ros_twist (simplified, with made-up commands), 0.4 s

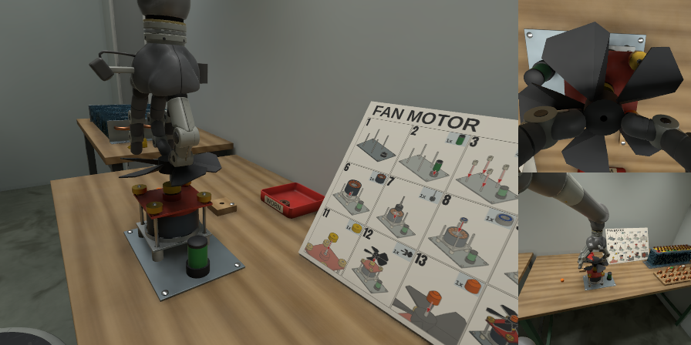R 447 -409 962, 1 3 -100, 13 99 3, 31, tips 0 -29 158, 30 94 176, 0 25 161, -30 95 177. Camera 223 -852 1111, 66 67 -33, 73 -69 5

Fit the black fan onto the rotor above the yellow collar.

twist: {linear: {x: 0.000, y: 0.000, z: -0.041}, angular: {x: 0.00, y: 0.00, z: 0.00}}
gripper: {position: 0.016}
thumb: {thumb_x: 0.000, thumb_y: 0.000, thumb_z: 0.000}
index: {index_x: 0.000, index_y: 0.000, index_z: 0.000}
middle: {middle_x: 0.000, middle_y: 0.000, middle_z: 0.000}
ring: {ring_x: 0.000, ring_y: 0.000, ring_z: 0.000}
